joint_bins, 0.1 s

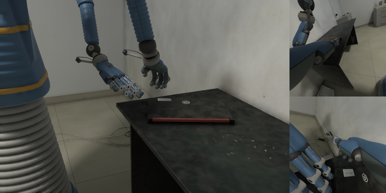R joints 104 -10 10 82 -57 16 30, 707 1 758, -6 4 -100, 76 65 -2, 0, tips 105 152 127, 41 111 158, 9 115 167, -23 107 159. L joints 90 27 31 106 -50 22 -32, 505 58 716, -3 -23 -97, -55 82 -17, 44, tips 93 -165 118, 46 -224 160, 8 -245 163, -31 -231 155. Torso joints 347. Camera 132 -1321 1279, 35 86 -36, 93 -38 0

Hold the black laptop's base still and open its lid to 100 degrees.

127 130 131 126 123 126 129 0 128 128 128 128 128 128 128 128 128 128 128 128 126 129 130 127 124 127 129 73 128 128 128 128 128 128 128 128 128 128 128 128 128
